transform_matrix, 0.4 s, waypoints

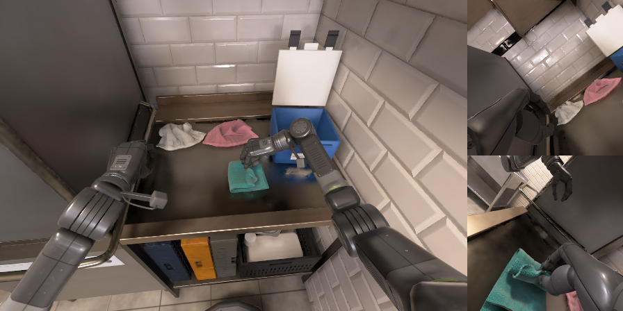R 545 -106 925, 13 32 -94, -1 95 32, 0, tips 15 38 124, 22 54 127, 2 51 127, -12 47 122, -28 49 109. L 463 179 1072, 61 -5 -79, -78 7 -62, 18, tips 15 -30 124, 21 -63 125, 4 -64 125, -12 -64 122, -28 -66 109. Base. Head -6 46. Camera 72 -8 1475, 69 -7 -72, -10 -100 0
right matrix: -0.991 -0.015 0.133 0.545 0.029 0.946 0.322 -0.106 -0.130 0.323 -0.937 0.925; gripper: 0.000; thumb: 0.015 0.038 0.124; index: 0.022 0.054 0.127; middle: 0.002 0.051 0.127; ring: -0.012 0.047 0.122; little: -0.028 0.049 0.109
left matrix: -0.086 -0.784 0.614 0.463 -0.996 0.068 -0.054 0.179 0.000 -0.617 -0.787 1.072; gripper: 0.018; thumb: 0.015 -0.030 0.124; index: 0.021 -0.063 0.125; middle: 0.004 -0.064 0.125; ring: -0.012 -0.064 0.122; little: -0.028 -0.066 0.109
base: 0.000 0.000 0.000
head: -0.098 0.798

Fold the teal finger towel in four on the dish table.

right matrix: -0.986 -0.035 0.162 0.544 0.034 0.914 0.404 -0.141 -0.163 0.404 -0.900 0.903; thumb: 0.020 0.074 0.106; index: 0.019 0.030 0.115; middle: 0.005 0.037 0.120
left matrix: -0.086 -0.784 0.614 0.463 -0.996 0.067 -0.054 0.179 0.001 -0.617 -0.787 1.072; middle: 0.004 -0.063 0.125; ring: -0.013 -0.064 0.122
head: -0.097 0.799
